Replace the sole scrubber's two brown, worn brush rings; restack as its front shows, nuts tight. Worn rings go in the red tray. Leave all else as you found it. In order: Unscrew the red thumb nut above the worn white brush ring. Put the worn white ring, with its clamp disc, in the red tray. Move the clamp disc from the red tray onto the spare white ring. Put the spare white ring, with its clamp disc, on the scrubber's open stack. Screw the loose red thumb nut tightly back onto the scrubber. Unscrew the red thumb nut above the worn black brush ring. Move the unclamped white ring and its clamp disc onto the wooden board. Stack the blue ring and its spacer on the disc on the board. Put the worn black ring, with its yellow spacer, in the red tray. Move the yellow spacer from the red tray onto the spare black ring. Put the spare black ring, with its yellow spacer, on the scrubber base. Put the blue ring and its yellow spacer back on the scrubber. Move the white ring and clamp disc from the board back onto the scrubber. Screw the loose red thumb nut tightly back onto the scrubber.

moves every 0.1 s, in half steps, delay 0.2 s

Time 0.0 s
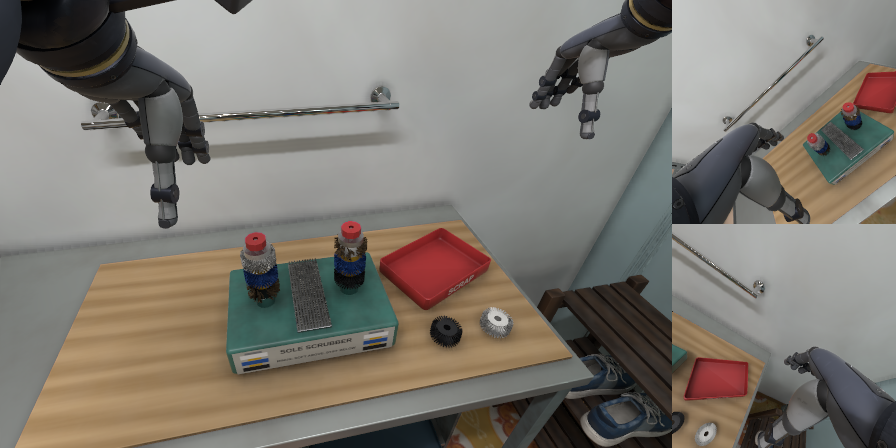C537 R581546377500600500491500600096t515488623i521606624m504606625r487607622l472604602e648536322 L463546328500600500509500400096t515512623i521394624m504394625r487393622l472396602e439549249

hold
B503500506
B510500521
L498500501 B519501539
R494504505 L495504503 B526501552
R491504504 B528501554
L496502502 B525501548
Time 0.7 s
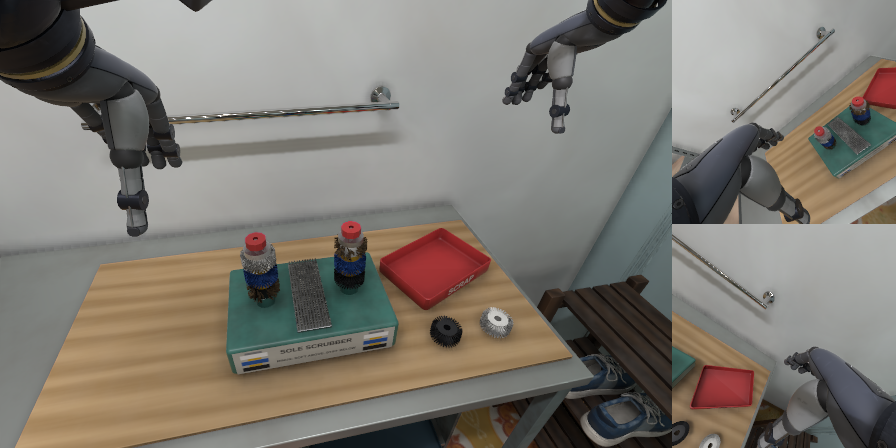C537 R568546382500600500483500599096t515488623i521606624m504606625r487607622l472604602e642536330 L455545323500600500517500401096t515512623i521394624m504394625r487393622l472396602e437549244

B517501536
B508500517
R509494496 L507496496
hold
R504500500
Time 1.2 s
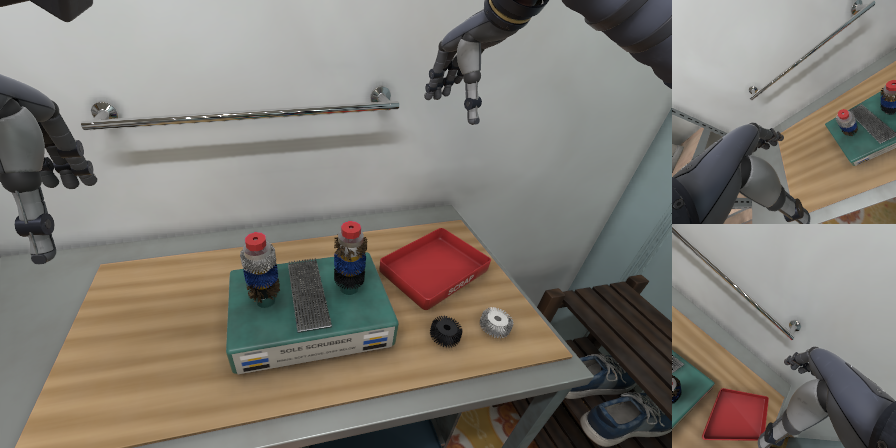C537 R545546389500600500471500596096t515488623i521606624m504606625r487607622l472604602e623536350 L440546316501600500529500404096t515512623i521394624m504394625r487393622l472396602e434549234

hold
hold
hold
hold
L502498499
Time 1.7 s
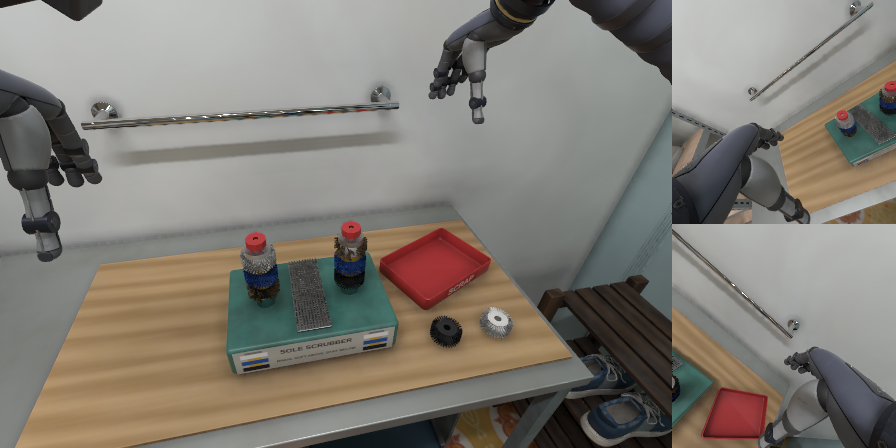C537 R546546389500600500471500596096t515488623i521606624m504606625r487607622l472604602e624536349 L441546317500600500529500404096t515512623i521394624m504394625r487393622l472396602e434549234

hold
hold
L500500500r500501500
Li501500500m501500500r500518501l500505503
Li502500500r500547490l503533506
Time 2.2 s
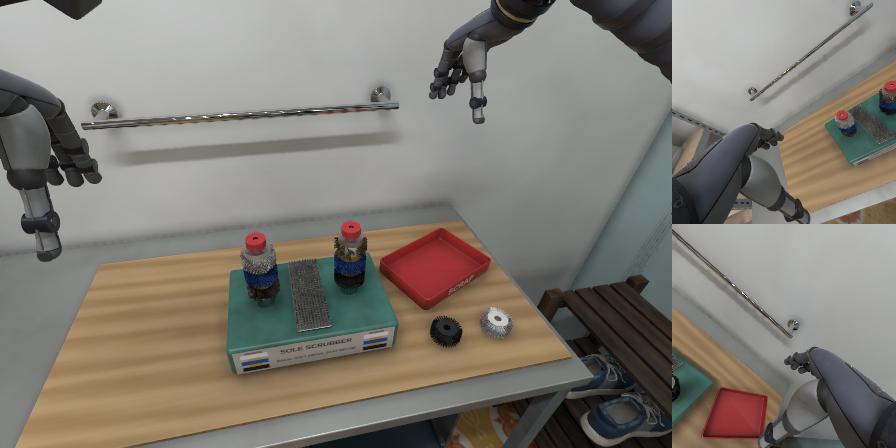C537 R546546389500600500471500596096t515488623i521606624m504606625r487607622l472604602e623536349 L441546317500600500529500404096t515512623i521394624m504394625r487393622l472396602e434549234

Li502500500m502500500r502563461l507560489
Lr503545449l507558460
Lr502519457l502531454
Ll501506469
Ll500498490
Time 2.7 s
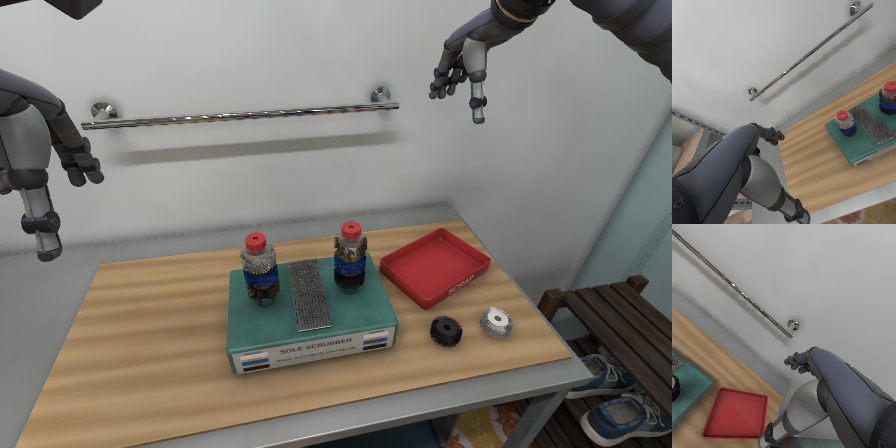C537 R546546389500600500471500596096t515488623i521606624m504606625r487607622l472604602e623536349 L441546317500600500529500404096t515512623i523394624m506394625r490459579l478461581e434549234

Lr500500497l501499496
Rr500499500
Ri501500500m501500500r500482501l500495503
Ri502500500r501452490l503467506
Rm502500500r502437461l507440489
Ri502500500r502455449l507442460
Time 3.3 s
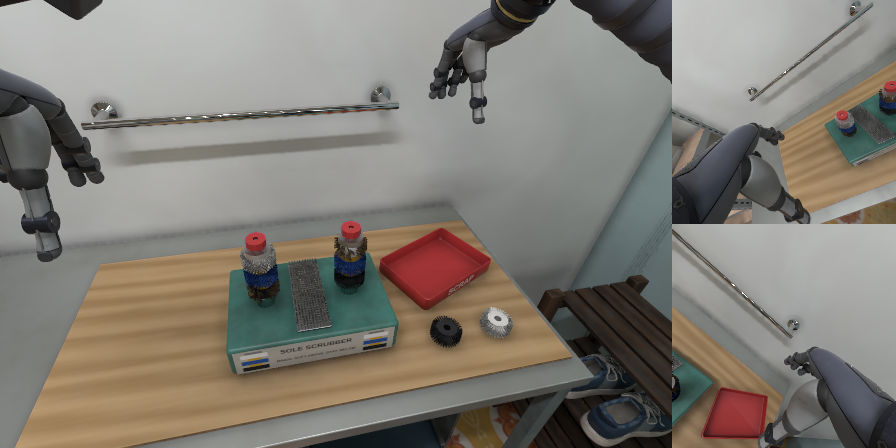C537 R546546389500600500471500596096t515488623i522605624m504606625r488596623l472601604e623536349 L441546317500600500529500404096t515512623i523394624m506394625r490460566l479461560e434549234

Rr501481459l502469454
Rr501497483l500494469
Rr501500496l501502489
Rt500503501i500494501m500497500r500501495l501501496 Lt500497501i501506501m500503500
R504506500499500503500t500511501i500485501m500488500 L507504505500506500500t500489501i501515501m500512500
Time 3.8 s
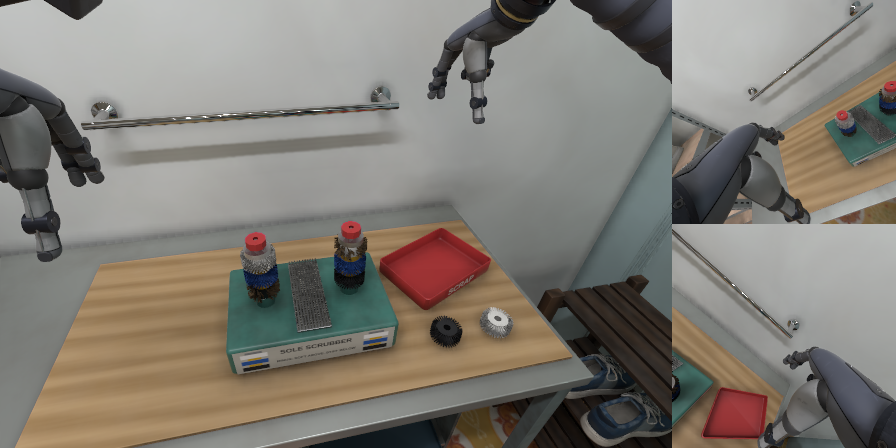C537 R547546389500600500471500596096t515488623i524605624m506606625r490539570l478539562e623536349 L441546317500600500529500404096t515512623i523394624m506394625r490460566l479461560e434549234

R511514499498498505500t500511501i500486501m500488500 L517508512500512500500t500488501i500514501m500512500
R524528499496496511500t500512500i500489500m500488500r500500499 L534512524500522500500t500488500i500511500m500512500
R535542498494496519500t500510500i500496500m500495500 L545518533500532500500t500489500i500511500m500512500
R544558499492494524500t500506500i500497500m500495500 L552522537500536500500t500487500i500511500m500512500
R550568498489494528500i500501500m500499500 L552522537500536500500t500487500i500510500m500512500
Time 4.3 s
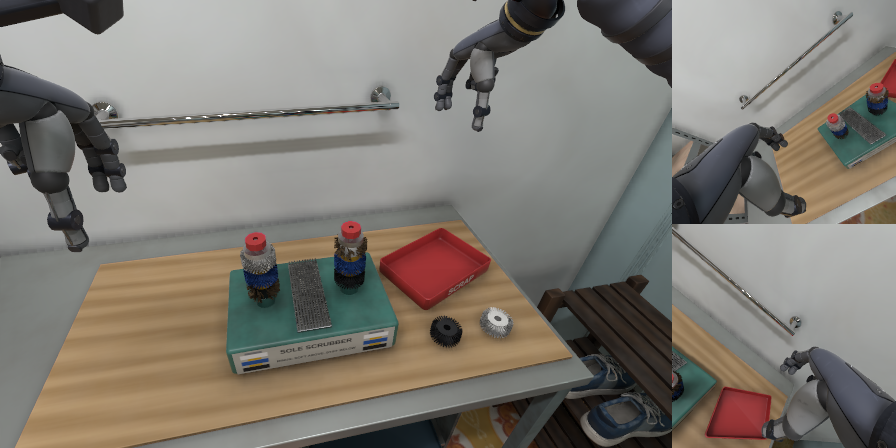C537 R549551388494600498469500595074t515501624i524589626m506592625r490540566l479539560e628539350 L446548320500600500517500401074t515498624i524411626m506408625r490460566l479461560e434549236

R555570498488492530500t500507500i500497500m500496500r500500499l500500499 L552522537500536500500t500495500i500505500m500505500
R552568497490492529500t500501500i500499500r501500500l500499500 L552522537500536500500t500497500m500505500
R547562497491494527500t500506500i500498500m500497500r500500499 L552522537502538499500i500502500m500501500
R538554497493494521500t500498500i500501500r500500501 L549522536502538499500t500490499i499506499m500506499r500500499l500500498e504494531
R526538498494496514500 L549522536500536500500t500499500i500501500m500501500r500500501l500501500
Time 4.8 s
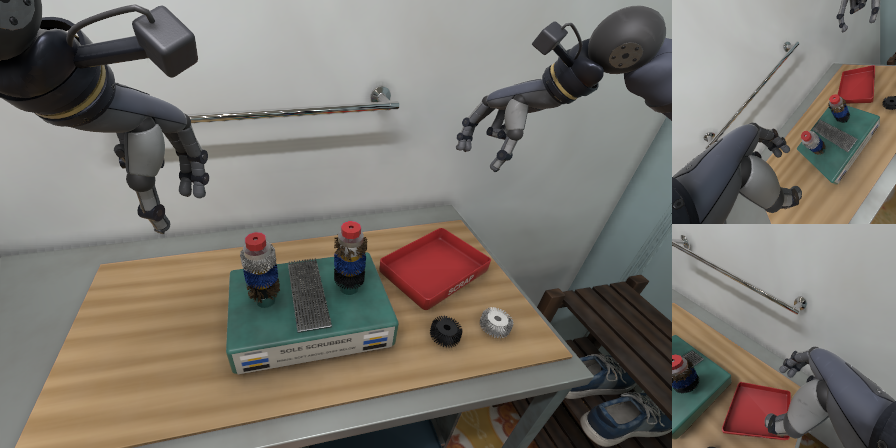C537 R562568388469594488463500593063t515509624i524586626m506588625r490540566l478539559e652559348 L460554331500600499482499402050t515486624i524422626m506421625r490460566l479461560e434548243

R515522499495498509500l501501500 L549522536500536500500t500499500i500498500
R506510499 L550524538500536500500r500500501l500500501
R502504499t500499500 L550524538502536499500t500501500
L550522538501536497500
L549522536499536498500
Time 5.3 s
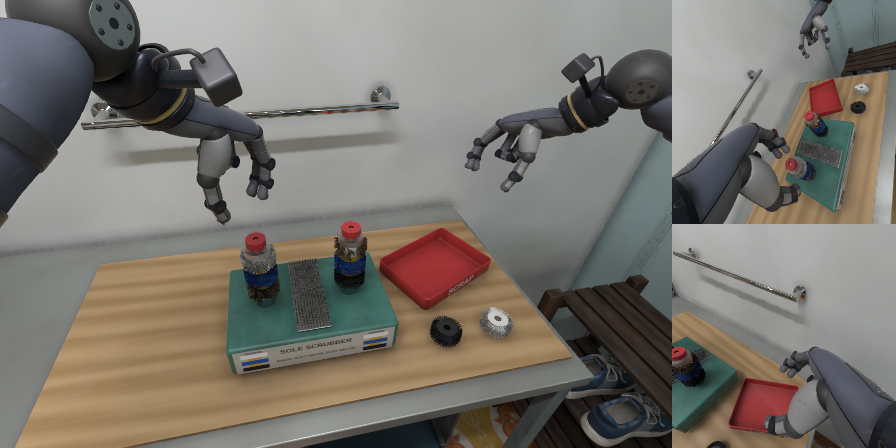C537 R567576387460590483461500592065t515507624i524587626m506587625r490540567l479539560e663567343 L473560341500600500449499414045t515483624i524423625m506423625r490460567l478461560e435547254

L551522535500536500500e518496551
L552522537500538500500
L552520537502538499500
L550524538502536499500
L549524536500536500500
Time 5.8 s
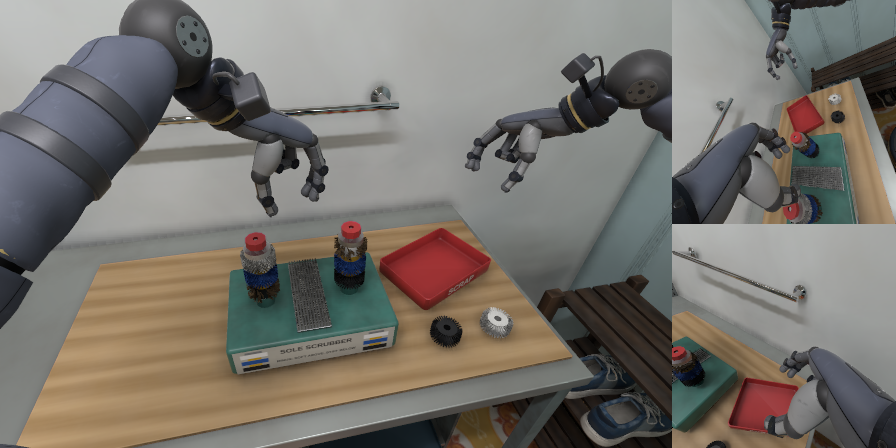C537 R567576387460590483461500592065t515507624i524587626m506587625r490540567l479539560e663567343 L487566352500600499423500437046t515484624i524422625m506423625r490460567l478461560e440547269

L551522535500536500500
L552522537500536500500
L550522538501536502500
L544526532500532500500e543502550
L536532524500526500500e534506537
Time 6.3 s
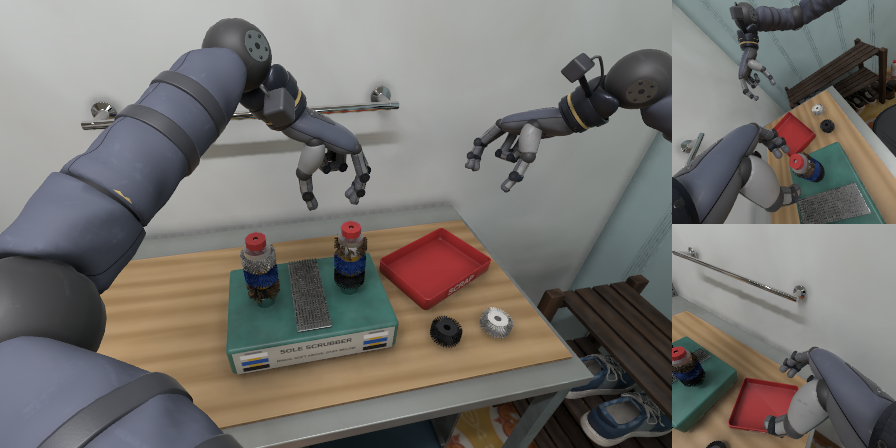C537 R567576387460590483461500592065t515507624i524587626m506587625r490540567l479539560e663567343 L501573362500600499406500467046t515484624i524422625m506423625r490460567l478461560e449550287

L520530513502514499500
L506526504
L497516499
hold
hold
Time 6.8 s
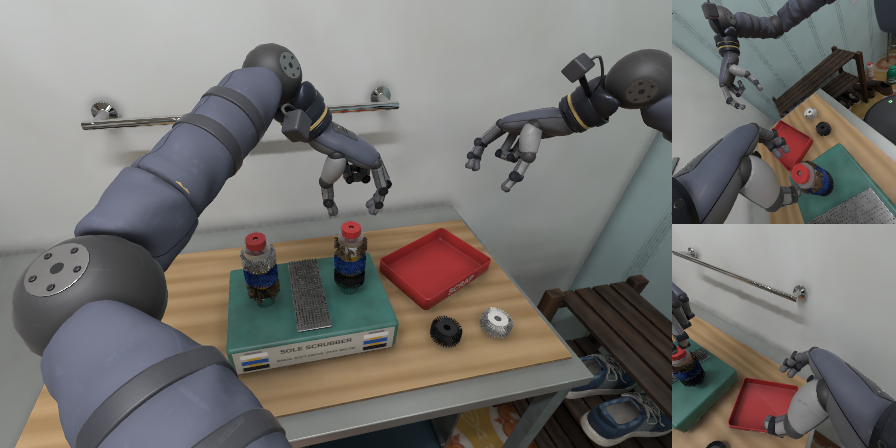C537 R567576387460590483461500592065t515507624i524587626m506587625r490540567l479539560e663567343 L507580367500600500402500482046t515484624i524422625m506423625r490460567l478461560e456553296

hold
hold
hold
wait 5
L500510500
L500522500
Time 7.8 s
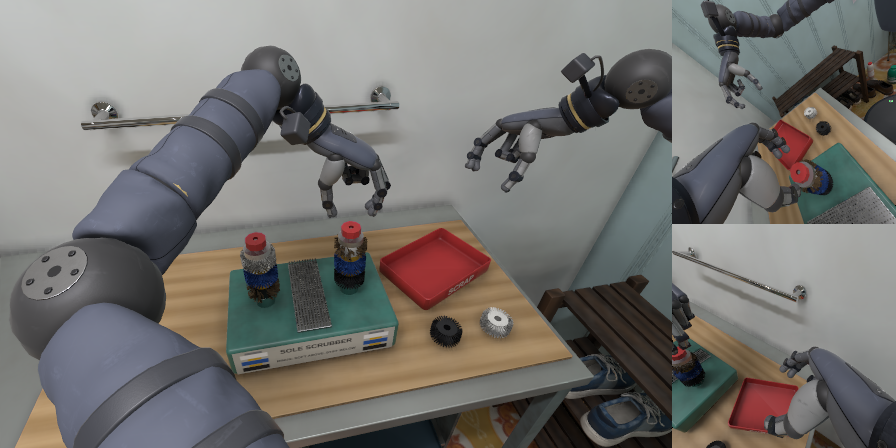C537 R567576387460590483461500592065t515507624i524587626m506587625r490540567l479539560e663567343 L507580367500600500402500482046t515484624i524422625m506423625r490460567l478461560e455553295

L499532498
L499536498
L499530498
L499524498
L500512500
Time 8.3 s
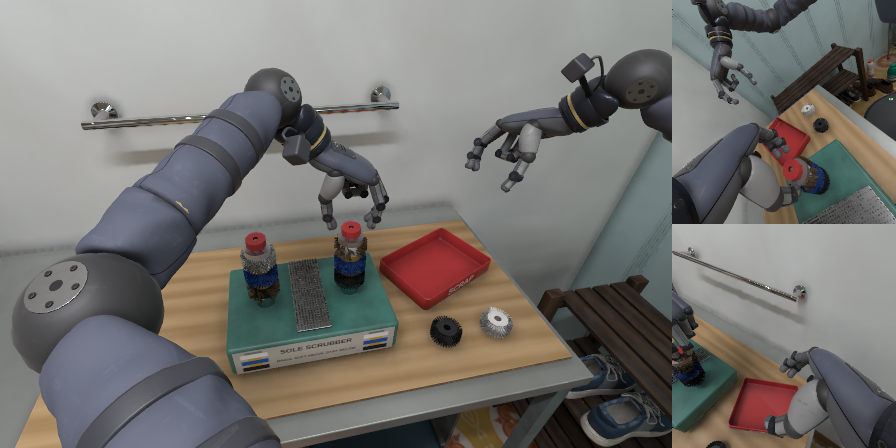C537 R567576387460590483461500592065t515507624i524587626m506587625r490540567l479539560e663567343 L507587367500600500402500482046t515484624i524422625m506423625r490460567l478461560e454556295

hold
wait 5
Lt500491500i500508500m500508500
Lt500488500i500512500m500512500
Lt500488500i500512500m500512500
Lt500499500i500502500m500501500
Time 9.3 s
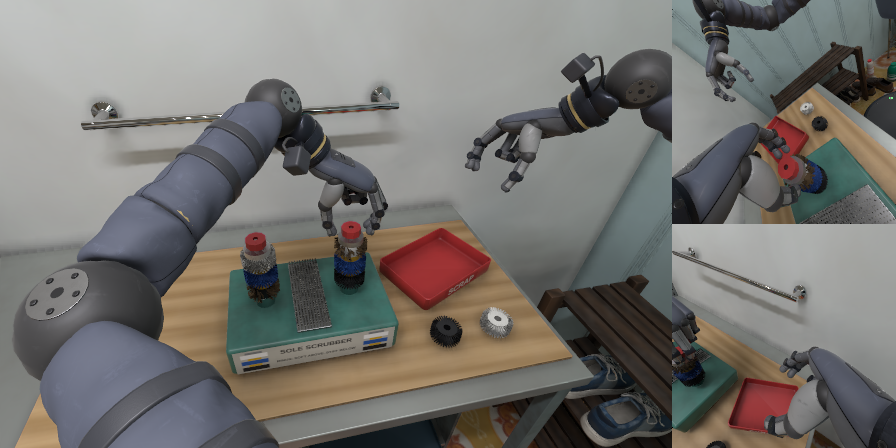C537 R567576387460590483461500592065t515507624i524587626m506587625r490540567l479539560e663567343 L506590367500600500402500482043t515482624i524424625m506424625r490460567l478461560e454558294

Lt501491497i499503498m500502498r500500498l501500499
Lt502478493i499509497m500508496r500500497l501500497
Lt504467487i498516495m500515494r500500497
Lr500500497l501500497
L502500499500478500500t504468488i498517495m499515494r500500497l501500497
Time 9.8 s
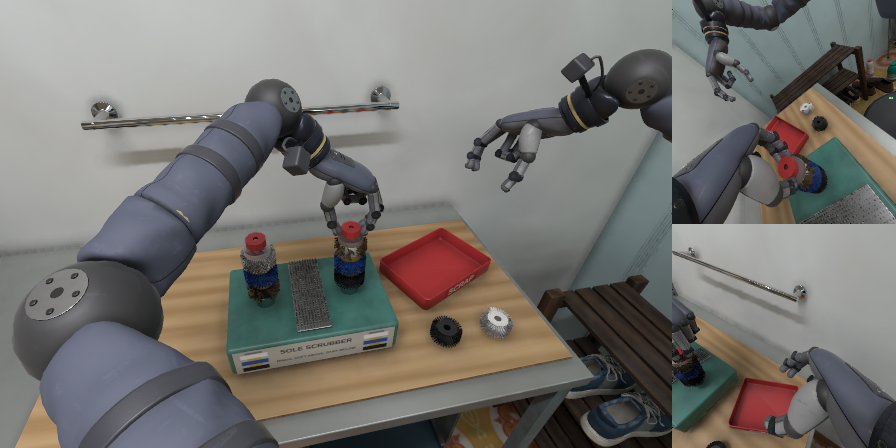C537 R567576387460590483461500592065t515507624i524587626m506587625r490540567l479539560e663567343 L506590367500600500402500482025t515473624i523433625m506433624r490460565l479461559e454558294

L502500499500440500500m499515494r500500497e469482464
L502500499501414502500t504468487r500500497l500500498
L500500500500406500500t504470489i497514496m500512496r500500497l500500498
L500500500500406500500t504474491i498513496m500511496l500500498
L502500499500410500500t505471489i498515495m499513495r500499498l500499498
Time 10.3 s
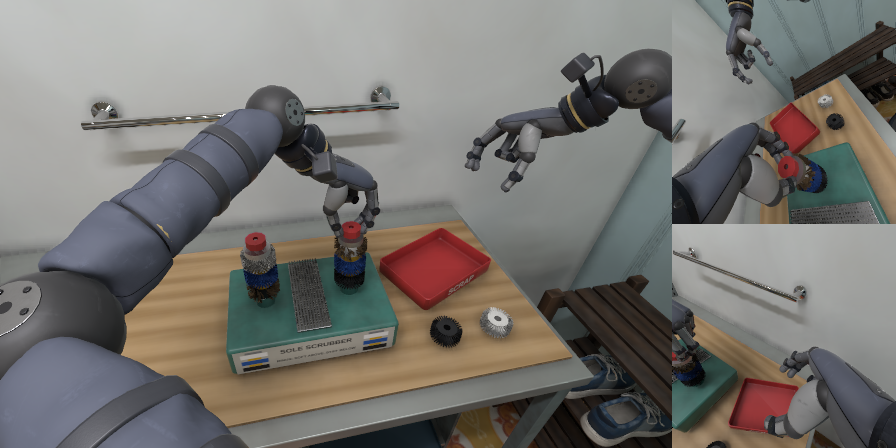C537 R567576387460590483461500592065t515507624i524587626m506587625r490540567l479539560e663567343 L506590367499600500416500446023t514472624i524434625m506435624r490460560l479461555e449555288

L503500501500410500500t505467487i498517495m499514494r500499498
L503500501499408498500l500499499e515458508
L501500502500406500500r500499499l500499499
L501500502500404500500i497516494
L501500502500402500500e552466548
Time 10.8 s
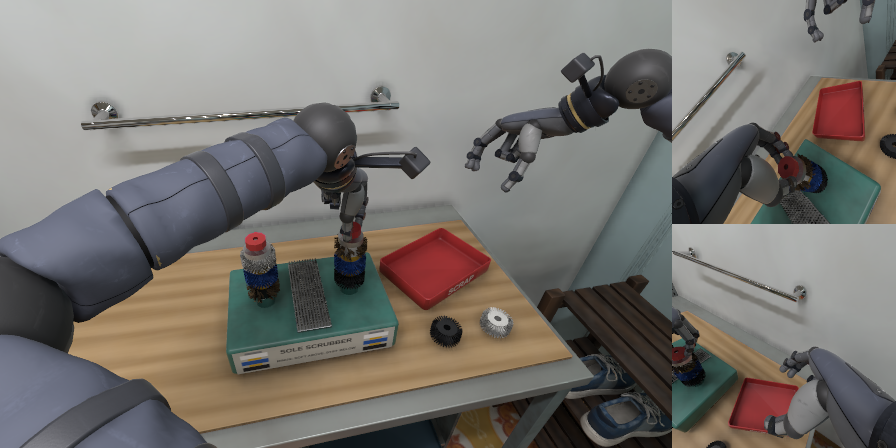C537 R567576387460590483461500592065t515507624i524587626m506587625r490540567l479539560e663567343 L506590366500600500476500403023t514473624i524435625m506435624r490460557l479460552e448545283

L501500502500400500500t505468487r499499499l500499499
L501500502498410501500
L501500502499446503500
L499500503499480503500t506467486r500498500
hold
